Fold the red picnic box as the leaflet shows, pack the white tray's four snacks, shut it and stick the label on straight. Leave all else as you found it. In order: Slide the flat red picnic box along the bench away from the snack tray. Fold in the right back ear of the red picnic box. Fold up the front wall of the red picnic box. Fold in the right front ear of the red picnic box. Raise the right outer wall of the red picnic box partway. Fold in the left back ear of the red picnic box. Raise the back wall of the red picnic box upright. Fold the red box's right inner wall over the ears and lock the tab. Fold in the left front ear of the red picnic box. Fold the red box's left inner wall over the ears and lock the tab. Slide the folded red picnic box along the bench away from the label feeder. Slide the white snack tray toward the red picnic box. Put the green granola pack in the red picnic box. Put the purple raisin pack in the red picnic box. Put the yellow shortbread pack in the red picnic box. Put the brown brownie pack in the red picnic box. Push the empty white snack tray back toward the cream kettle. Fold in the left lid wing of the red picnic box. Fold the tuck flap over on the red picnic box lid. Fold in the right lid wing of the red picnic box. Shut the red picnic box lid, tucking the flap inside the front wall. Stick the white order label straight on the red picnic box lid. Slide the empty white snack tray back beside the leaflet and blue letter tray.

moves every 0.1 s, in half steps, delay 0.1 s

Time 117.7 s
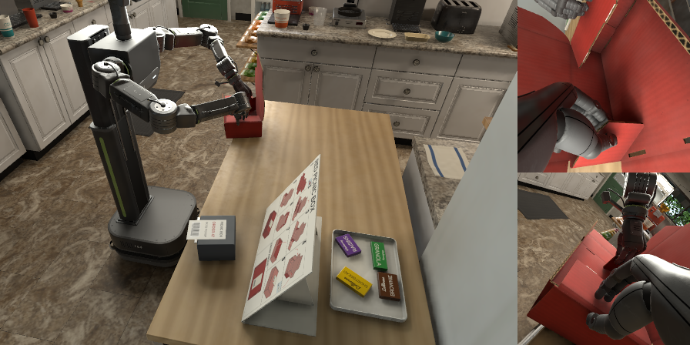C540 R485705580499598518497482598021t513523604i518554604m504560605r490553602l477554592e425662513 L492714633537591519453501588000t512468604i519457604m506458604r491464547l482465542e438660714

R499548504470498503500t500506499
R499554502481496506500r500500501
R498556499490496510500t501504499i500499500r500499500 Lm497512494
R497556498496494509500t501502500i500499500m500501501
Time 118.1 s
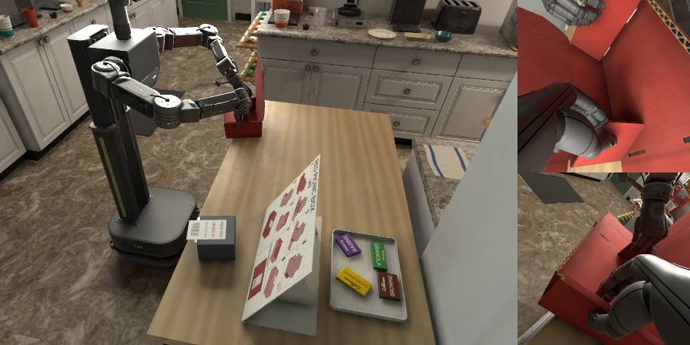C540 R485711580499600502496498600019t512523604i518552605m504558605r490553602l477553592e428661517 L492714633537591519453501588000t513468604i519457604m507458605r491464547l482465542e438660714

R497544498499496509500t501501500r500498499
R497528498t501500500i500500499e508506513 Lm499509495
Rt500499500e505498506
Ri499500500m500501500r500499500
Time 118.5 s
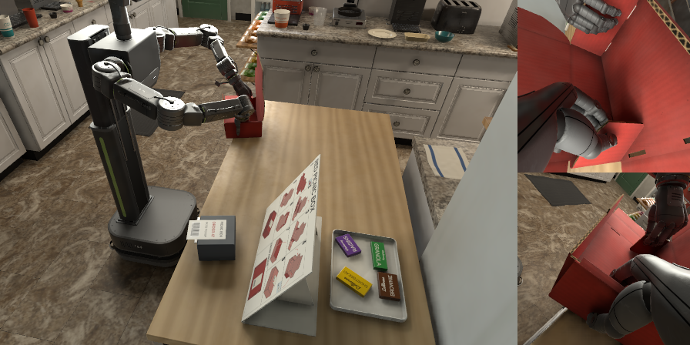C540 R484719580494600500494500600020t513523604i518553605m504559606r489553602l477553592e429664520 L492714633537591519453501588000t512468604i519457604m504458605r491464547l482465542e438660714

Ri500500501 Lm501507497
hold
Rt500503499i500497499m500499499l500499500
R500500497502498501500t501515496i500491497m500495498r500497499 Lm500509495
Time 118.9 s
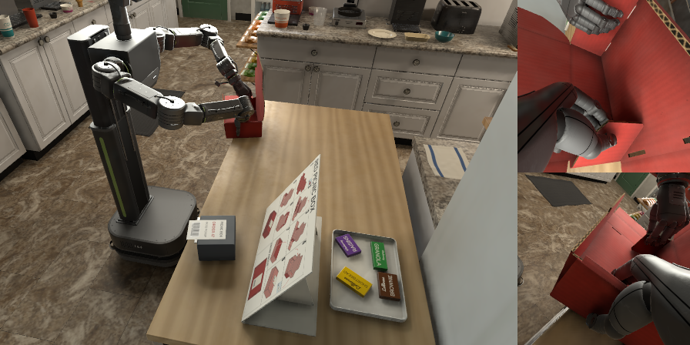C540 R484719580493600500494500600022t513523604i518554606m504560606r489554602l477553592e429663520 L492714633537591519453501588000t512468604i519457604m504458605r491464547l482465542e438660714

R498500496t502519494i499489496m500494498
R498498496503496502500t502518494r500496499 Lm499510494
R497496498504496505500t502518494i499489497m500497500l500499500 Lm498511493
R497496498504496505500t502518493i500488496m500498500r501496499l500498499
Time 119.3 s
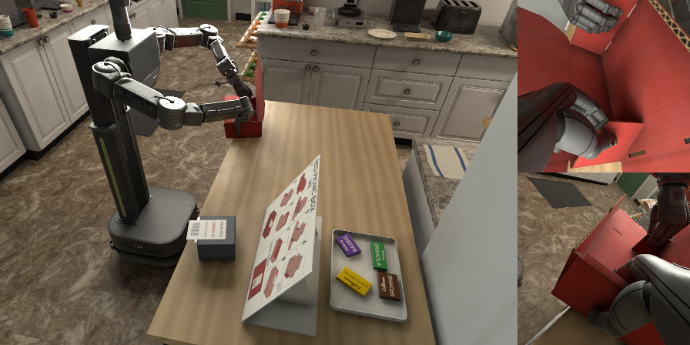C540 R484719579493600501493499600013t513528603i517551605m504554603r489553602l477553592e429664520 L492714633537591519453501588000t513468604i519457604m506458605r491464547l482465542e438660714

R497496498505496504500t502519492i500486495m500497499 Lm501508496
R497496498505496504500t502520492i500485495m500496499r501496499l500498500 L500508503
R497496498t502520491i500485494r500496499 Li498508496m500509495
R497496500503498502500t502520491i499486494r500498499 Lm497512493
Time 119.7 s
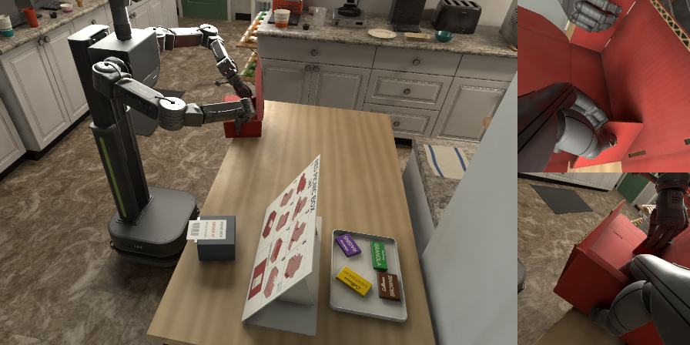C540 R484719579490599503490496599005t514532602i518548605m504550603r490550601l477550592e429665521 L492714633537591519453501588000t513468604i519457604m507458605r491464547l482465542e438660714

Rt502522490i498484493m500497499r500498499l501499500
Rt502523490i498483493m500496499l501498500
Rt502524489i501482493 Lm499510494
Rt504526487i503481492m500496499
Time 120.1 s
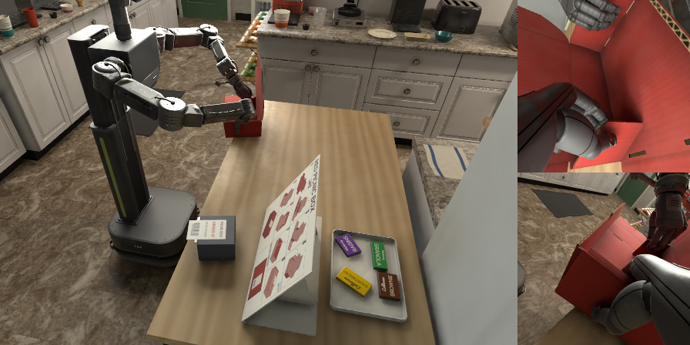C540 R484719579489599504489494599004t512532603i513548605m504549603r490549601l477549592e429665521 L492714633537591519453501588000t512468604i519457604m505458605r491464547l482465542e438660714

Rt504527486i502481491r500497499l500498499 Li499509496m500508495
Ri499480490m500495498l499498499 Lm502506497
Rt504528485
R500502500496500499500t504529484i499480490 Li498507497m501508496
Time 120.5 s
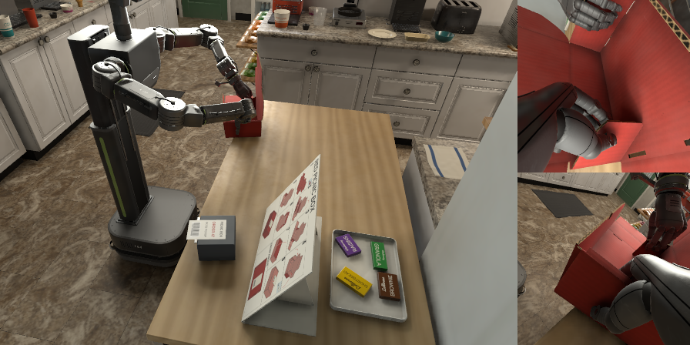C540 R484719579489599504489494599004t513532603i518548605m504549603r490549601l477549591e429665521 L492714633537591519453501588000t513468604i520457604m505458605r491464547l482465542e438660714

R500506500490498500500t503530483 Lm499510494
R500508500487498498500 Lt504479491m498511494
R498508499484498498500
R500510497484500498500i499479489m500495497l500499500 Li498508497m500509495
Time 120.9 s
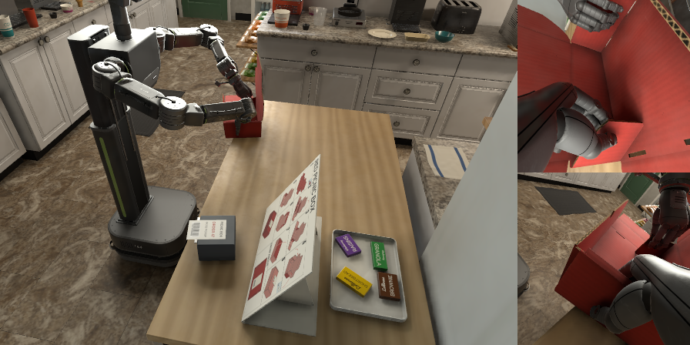C540 R484719579489599500488499599004t513532603i517548605m503549603r489549601l477548591e430664522 L492714633537591519453501588000t513467604i520457604m505458605r491464547l482465542e438660714

R500512497484500498500
R501516496484500498500 Lm499511494
R499518494484498498500 Lm497513493
R499518494 Lm498512493
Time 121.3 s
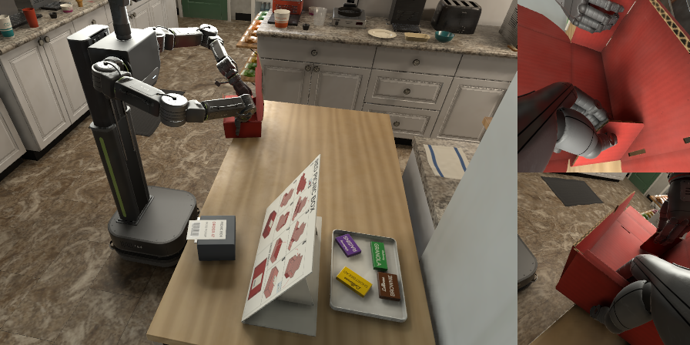C540 R484720579491599491488508599004t514532603i518548605m503548602r489548601l477548591e431662524 L492714634537591519453501588000t513467604i520457604m505458605r491464547l482465542e438660714

Lm500509495
Rt504531482i498481491m501496499l500499500
hold
hold
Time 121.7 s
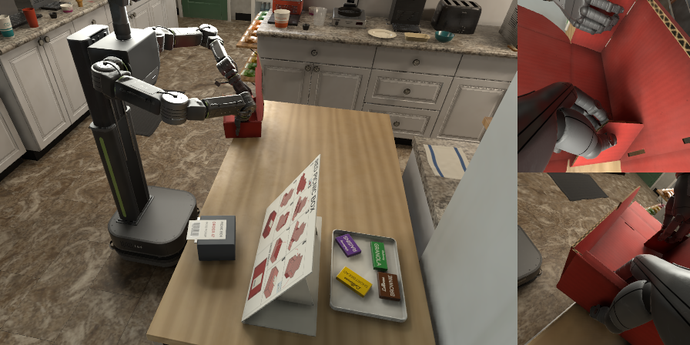C540 R484720579492599487487512599004t514532603i518548605m504548602r490548601l477547591e432662524 L492714634537591519453501588000t512467604i520457604m503458605r491464547l482465542e438660713

R499524492t501517493i499490496m500498499r500499500
R498530489502500501500t499500500i500499500m499500500r500499500l500501500
R499536487t500499500i500501500m499501500r500501500
R499532487503502502500t500498500i500501500m500501500r500502500l500502500
R499524492508502503500t500498500m500501500r500502500l500502500 Lt505480491i497509496m501508496
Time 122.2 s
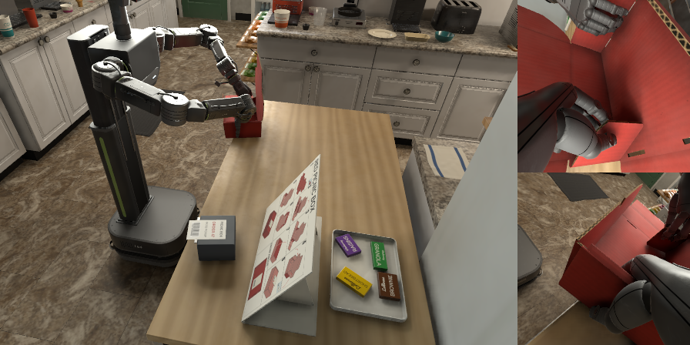C540 R484723579492599488487511599008t514531603i518551606m503550603r489550601l477548592e431663524 L492714634537591519453501588000t512467604i520457605m503458605r491464547l482465542e438660713

R498526496516504505500t500497500i500501500m500502500r500503500l500503500
R498528499521504505500t499489500i500510499m500511501r500509500l500510500
R497528500524504508500t499486500i500514499m500512502r500510501l501511500
R496530502525504510500t499488501i499513499m500508502l501509500
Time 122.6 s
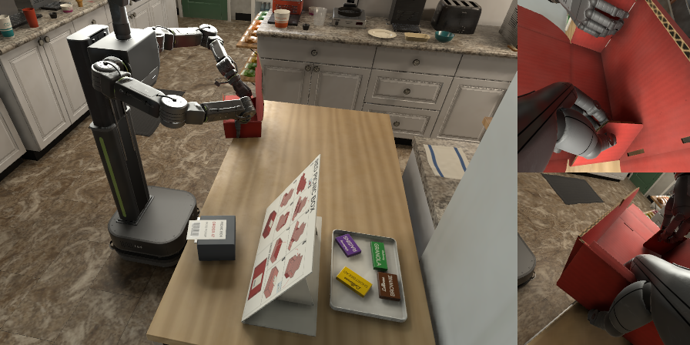C540 R484723580494600496487503599021t513523604i518556605m503557603r489556601l476555592e430666523 L492714634537591519453501588000t512467604i519457605m502457605r491464547l482465542e438660713

R496532502526504512500t500496501i499504500m500502501l501506500 Lt505480491i498510495m502509495
R495536504526506512500i500499501
R496538502525504513500t500502500i500497501r500501500
R496538499518504513500l501501500 Lm499511493
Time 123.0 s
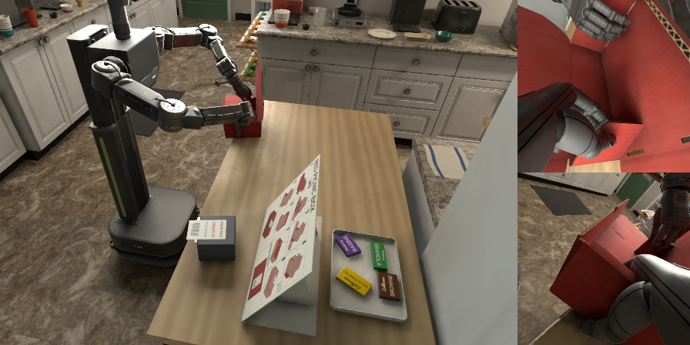C540 R484723582493599508488491599035t513516604i518563605m503562605r489561602l476563592e429669523 L492714634537591519453501588000t512467604i518457604m505457605r491464547l482465542e438660713

hold
Rt500505500
R495538494t499506500 Lm501510495
R494528491501502513500t499507500e503506507
